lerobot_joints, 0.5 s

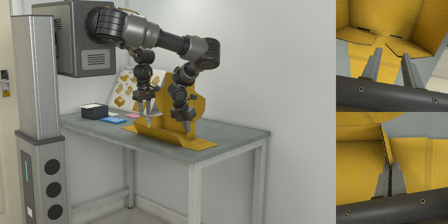R joints 75 22 -113 96 -47 -37 140, 545 -130 55, 41 11 -91, 26 -97 0, 3. L joints 85 14 -114 98 -65 -11 86, 479 117 102, 4 0 -100, -100 -4 -4, 34. Torso joints 826. Base. Camera -687 -1454 525, 63 75 -21, 77 -64 0
{"right_j1.pos": 74.7, "right_j2.pos": 22.1, "right_j3.pos": -112.7, "right_j4.pos": 96.1, "right_j5.pos": -46.8, "right_j6.pos": -37.1, "right_j7.pos": 140.4, "right_grip.pos": 2, "left_j1.pos": 85.1, "left_j2.pos": 14.3, "left_j3.pos": -114.3, "left_j4.pos": 98.2, "left_j5.pos": -65.0, "left_j6.pos": -10.5, "left_j7.pos": 85.6, "left_grip.pos": 31, "t1.pos": 826.3, "forward.pos": 0.0, "left.pos": 0.0, "turn_left.pos": 0.0}

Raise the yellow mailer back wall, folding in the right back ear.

{"right_j1.pos": 74.7, "right_j2.pos": 22.0, "right_j3.pos": -112.7, "right_j4.pos": 95.8, "right_j5.pos": -47.0, "right_j6.pos": -37.1, "right_j7.pos": 140.5, "right_grip.pos": 4, "left_j1.pos": 82.5, "left_j2.pos": 12.6, "left_j3.pos": -115.4, "left_j4.pos": 87.3, "left_j5.pos": -62.2, "left_j6.pos": -8.1, "left_j7.pos": 77.3, "left_grip.pos": 31, "t1.pos": 825.4, "forward.pos": -0.1, "left.pos": 0.0, "turn_left.pos": 0.0}
